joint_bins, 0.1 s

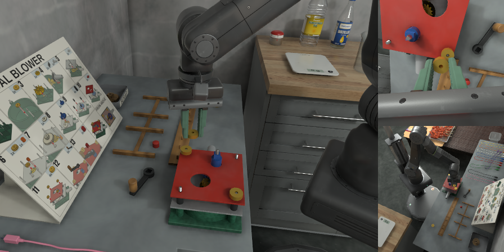R joints -40 29 99 0 52 -95, 426 217 149, 0 -1 -100, 71 70 0, 24. Torso joints 472. Base. Camera 145 662 514, 46 -70 -55, -82 -57 3

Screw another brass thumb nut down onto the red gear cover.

117 130 125 128 129 118 0 128 128 128 128
